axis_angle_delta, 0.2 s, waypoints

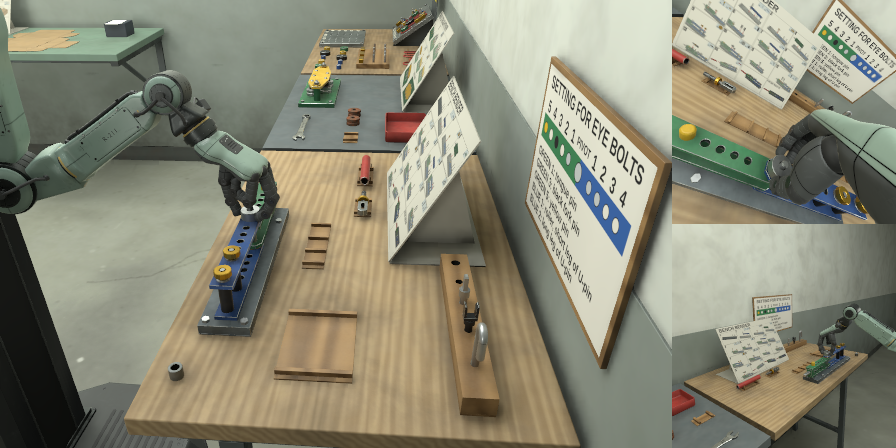R 475 61 112, -1 2 -100, 99 -15 -1, 31, tips 19 32 149, 31 82 150, 8 81 149, -13 52 67. Base. Camera 750 -856 626, -10 86 -50, 99 11 -1

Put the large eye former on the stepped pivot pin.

position: 0.0 0.0 -0.1; gripper: 3.3; thumb: 0.0 -0.1 0.0; index: 0.0 0.1 0.0; middle: 0.0 0.0 -0.1; ring: 0.0 0.0 0.0
base: 0.0 0.0 0.0
